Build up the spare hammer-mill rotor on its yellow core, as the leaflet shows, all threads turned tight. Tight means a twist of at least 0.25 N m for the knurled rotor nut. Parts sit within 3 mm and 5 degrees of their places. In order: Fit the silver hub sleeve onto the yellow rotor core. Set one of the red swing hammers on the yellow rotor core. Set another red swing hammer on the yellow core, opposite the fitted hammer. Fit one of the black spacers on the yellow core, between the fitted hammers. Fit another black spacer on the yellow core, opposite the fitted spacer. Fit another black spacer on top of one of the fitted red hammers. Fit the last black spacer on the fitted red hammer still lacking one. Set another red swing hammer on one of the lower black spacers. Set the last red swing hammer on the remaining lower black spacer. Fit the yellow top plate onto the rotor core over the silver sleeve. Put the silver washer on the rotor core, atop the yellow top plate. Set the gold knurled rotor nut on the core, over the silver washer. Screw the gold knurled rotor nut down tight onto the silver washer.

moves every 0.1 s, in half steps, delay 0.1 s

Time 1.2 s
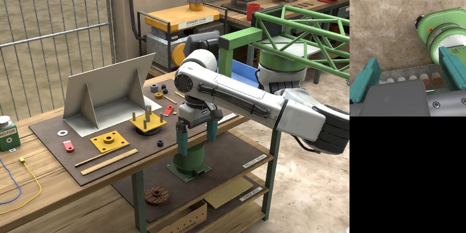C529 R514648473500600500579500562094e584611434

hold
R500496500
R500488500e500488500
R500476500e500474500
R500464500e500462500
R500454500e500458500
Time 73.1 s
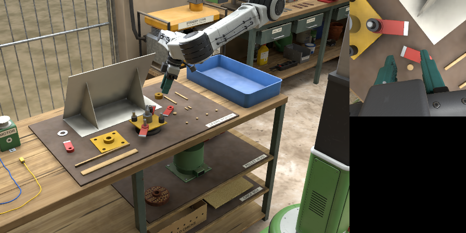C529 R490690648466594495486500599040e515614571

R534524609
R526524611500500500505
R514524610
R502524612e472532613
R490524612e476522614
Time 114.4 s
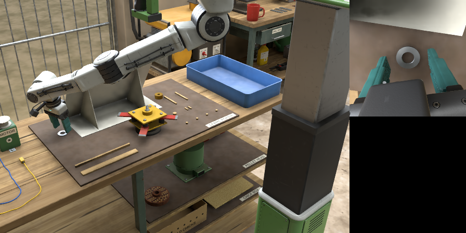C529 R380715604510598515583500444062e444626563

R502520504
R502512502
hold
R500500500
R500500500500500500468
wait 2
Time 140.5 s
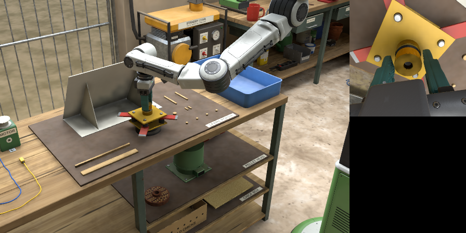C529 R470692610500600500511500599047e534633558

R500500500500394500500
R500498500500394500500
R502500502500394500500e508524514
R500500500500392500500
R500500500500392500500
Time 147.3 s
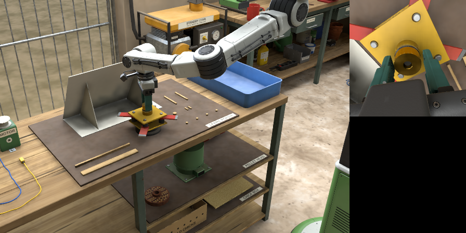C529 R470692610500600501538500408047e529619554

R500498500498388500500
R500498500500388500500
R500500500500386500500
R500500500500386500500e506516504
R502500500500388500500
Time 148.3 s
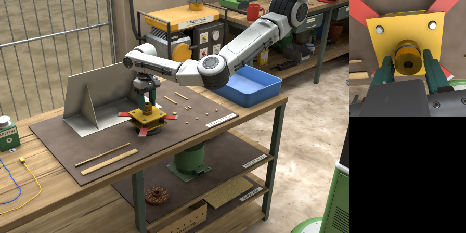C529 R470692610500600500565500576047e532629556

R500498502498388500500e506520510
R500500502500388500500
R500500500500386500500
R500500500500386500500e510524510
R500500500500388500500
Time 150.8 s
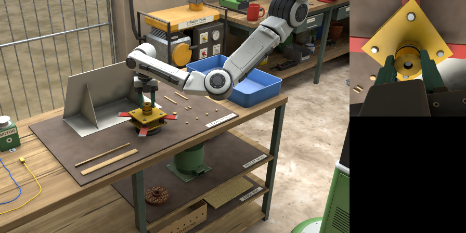C529 R470692610500600500400500491039e538646565

R500500500500604500500
R500500500500612500500
R502500500500612500500e490472482
R502500500500612500500
R502500500500614500500
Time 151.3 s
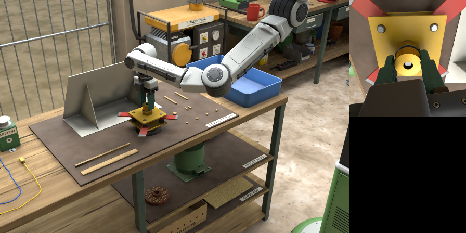C529 R470692610500600500442500581039e535638560

R502500500500614500500e490474486
R502500500500614500500
R502500500500612500500
R502500500500612500500e490474490
R502498500500612500500
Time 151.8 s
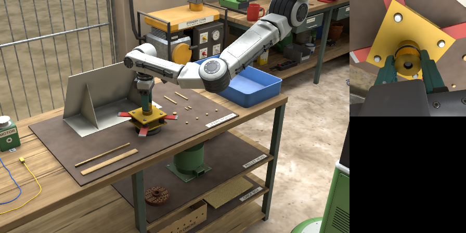C529 R470692611500600500529500596039e533633558

R502498500500614500500
R502498498500614498500
R502498500500612498500e490474494
R502498498500612500500
R502498500500614500500
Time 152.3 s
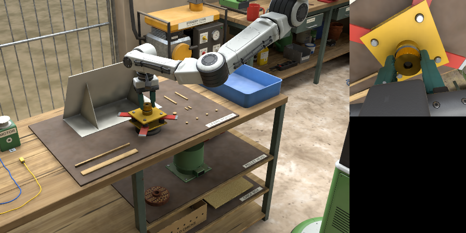C529 R470692611500600500597500525039e531627556

R502498498500614500500
R502498500500612500500e490476496
R500498498500612500500
R500498498500614500500
R500498498498614500500
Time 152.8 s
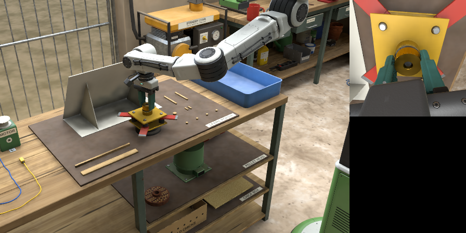C529 R470692611500600500572500431039e529621554

R500498500498612500500e492480500
R500498500500612500500
R500498498500598500500
R500498498500570500500
R500498500500538500500
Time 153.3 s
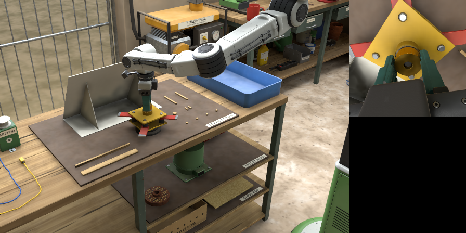C529 R470692611500600500487500401039e528618554

R500498500500516500500
hold
hold
R500498500500500500510
R500498500500500500508
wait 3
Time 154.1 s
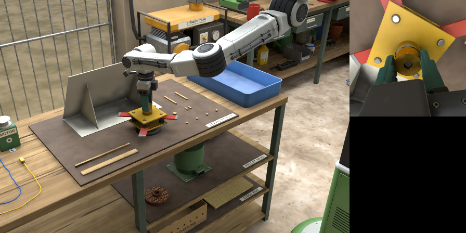C529 R470692611500600500476500403039e528618554

hold
R502500500500496500500
R502500500500484500500
R500500500500466500500e500498500
R500500500500434500500
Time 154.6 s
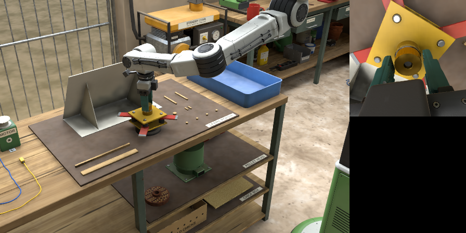C529 R470692611500600500480500402047e528618554

R500500500500406500500
R502500500500392500500e504514502
R500498500500388500500
R500498498498386500500
R500500500498386500500
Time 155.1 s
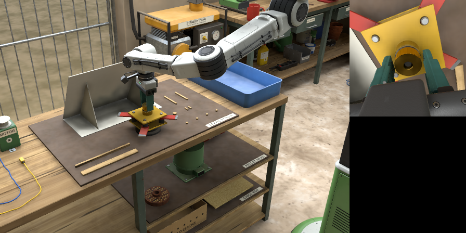C529 R470692611500600500557500418047e529620554

R500500500500388500500e504514502
R500500500500388500500
R500500500500388500500
R502500502500388500500
R502498500500388500500e508518504
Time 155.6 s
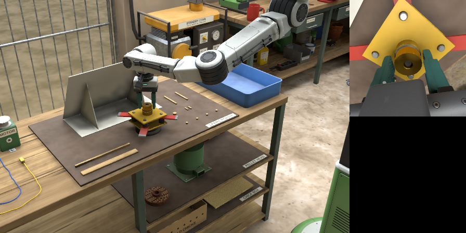C529 R470693610500600500600500505047e531625555

R500500498500388500500
R500500500500388500500
R502500500500388500500e506522508
R500498500500388500500
R500498500498388500500
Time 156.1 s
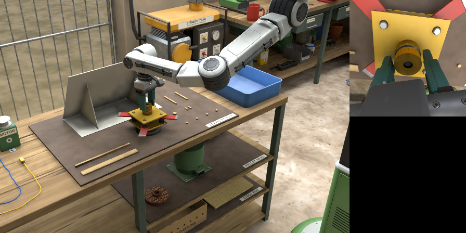C529 R470692610500600500540500592047e533632557

R500500502500388500500e506522512
R500500500500388500500
R500500498500388500500
R502500500500388500500e510526514
R502500502500388500500
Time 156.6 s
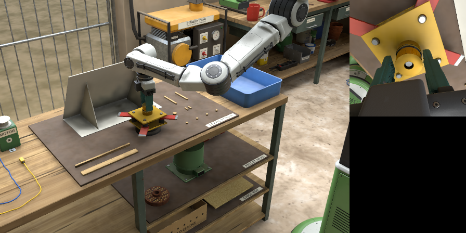C529 R470692610500600500452500588047e535637560

R500498502500388500500
R500500500500388500500e508524516
R500500500500392500500
R500500500500416500500
R500500500498446500500
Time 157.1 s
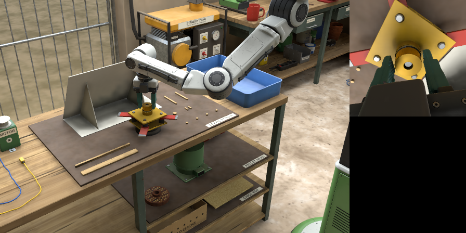C529 R470692610500600500400500507047e538644564

R502500500498474500500
hold
R500498500
R500498500500500500481
hold
R500500500
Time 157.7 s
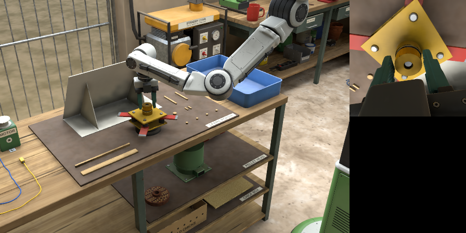C529 R470692610500600500402500481047e538646565

hold
hold
hold
R502500500500504500500
R502500500500516500500
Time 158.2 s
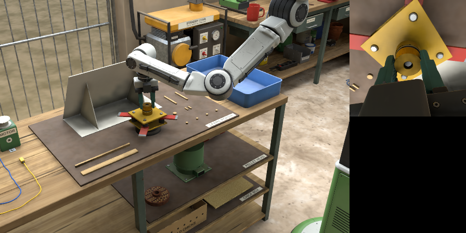C529 R470692611500600500402500481039e538646565

R500500500500534500500e496488490
R500500500500568500500
R500500500500596500500
R500500500500610500500e490472480
R500500500500612500500
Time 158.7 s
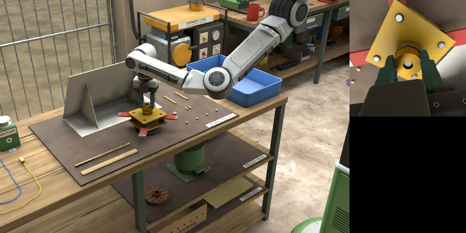C529 R470692611500600500403500526039e537643563

R500500498500612500500
R500500500500612500500e490474484
R500500500500612500500
R500500500500612500500
R500500500500612500500e490472488
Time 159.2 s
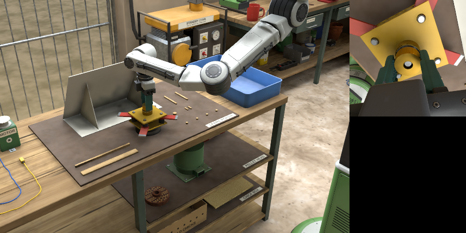C529 R470693611500600500481500598038e534635558

R500500500500612500500
R500500500500612500500
R500500500500612500500
R500500500500614500500e490474492
R500500500500614500500
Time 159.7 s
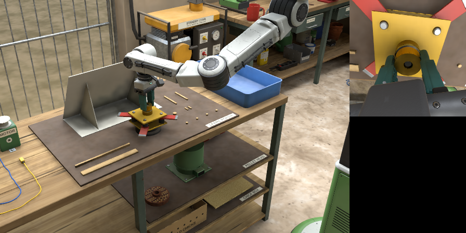C529 R470693610500600500565500576038e532630556

R500500500500612500500
R500500500500612500500e492478494
R500498500500612500500
R500498500500612500500
R502498500500612500500
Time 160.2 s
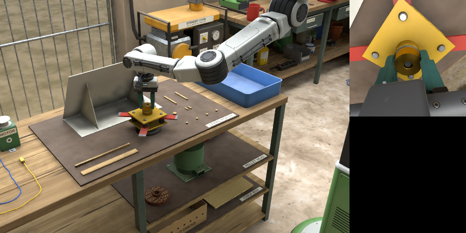C529 R470693610500600500597500474038e530623555

R502498500500614500500e492478498
R502498500500614500500
R502498500500612500500
R502498500500612500500
R502498500500608500500e494482498
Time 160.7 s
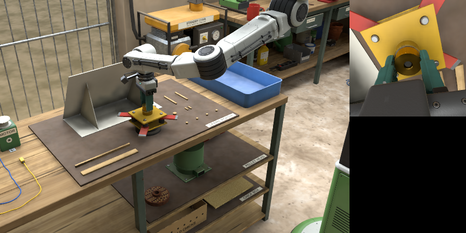C529 R470693611500600500539500408038e529619554

R502498500500584500500
R502500500500554500500
R502500500500526500500
hold
hold
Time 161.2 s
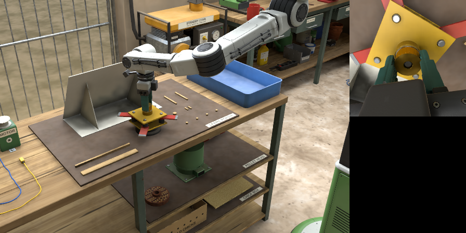C529 R470693611500600500476500403038e528617554

R502500498500500500510
R502500498500500500509
hold
hold
R500498500
hold
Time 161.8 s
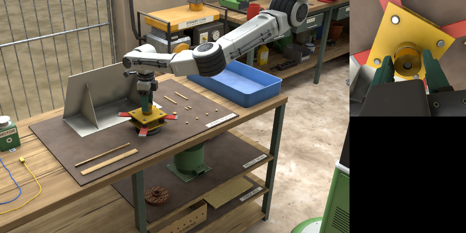C529 R470693610500600500475500403047e528617554

R500498502500496500500
R500498500500484500500
R500500500500466500500
R500500500500436500500
R502500500500408500500e502508502
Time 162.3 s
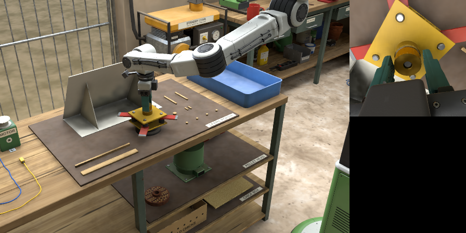C529 R470693610500600500493500400047e528618554

R502500500500394500500
R500500500500392500500
R500500500500392500500e504516502
R500498498500390500500
R500498500500390500500
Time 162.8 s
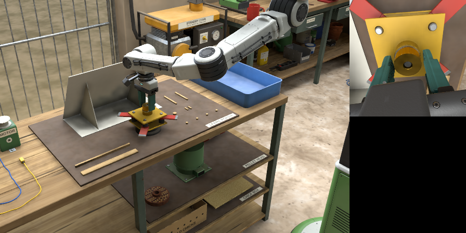C529 R470693610500600500577500436047e529621554

R500500500500392500500e504516504
R500500500500392500500
R500500500500392500500
R502500500500390500500e506518506
R502500500498390500500
